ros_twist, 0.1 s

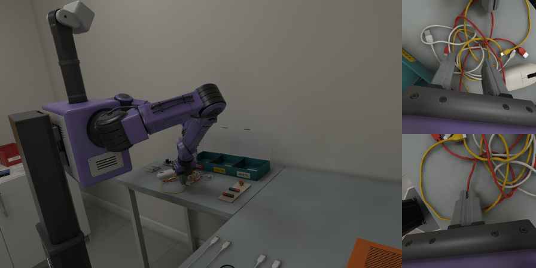R 421 -8 35, 8 44 -89, 99 -17 0, 2. L 527 64 82, -29 -29 -91, -71 71 0, 46. Base. Camera -226 -1012 573, 60 76 -26, 76 -64 -12

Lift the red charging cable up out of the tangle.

right_twist: {linear: {x: 0.000, y: 0.000, z: 0.000}, angular: {x: 0.00, y: 0.00, z: 0.00}}
right_gripper: {position: 0.000}
left_twist: {linear: {x: 0.043, y: 0.032, z: -0.025}, angular: {x: 0.06, y: -0.07, z: -0.09}}
left_gripper: {position: 0.046}
cmd_vel: {linear: {x: 0.000, y: 0.000}, angular: {z: 0.00}}
